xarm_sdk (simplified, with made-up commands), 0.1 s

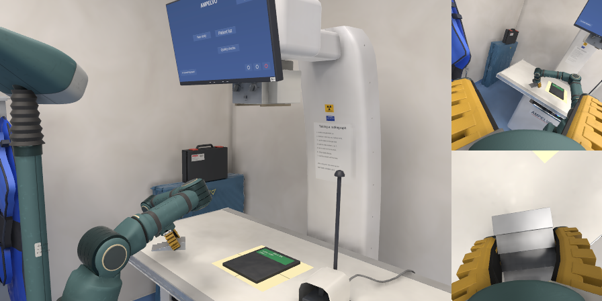R 390 -616 76, -28 -43 -86, -84 55 0, 57. L 388 307 587, 35 -94 -7, -90 -35 24, 87. Camera -894 184 689, 76 -63 -14, -64 -77 0
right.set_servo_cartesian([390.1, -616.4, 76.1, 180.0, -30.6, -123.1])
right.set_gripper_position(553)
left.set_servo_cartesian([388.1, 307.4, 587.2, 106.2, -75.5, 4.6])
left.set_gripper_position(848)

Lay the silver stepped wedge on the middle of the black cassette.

right.set_servo_cartesian([382.0, -624.4, 79.1, 180.1, -30.1, -122.2])
right.set_gripper_position(456)
left.set_servo_cartesian([387.9, 307.7, 587.2, 106.2, -75.5, 4.7])
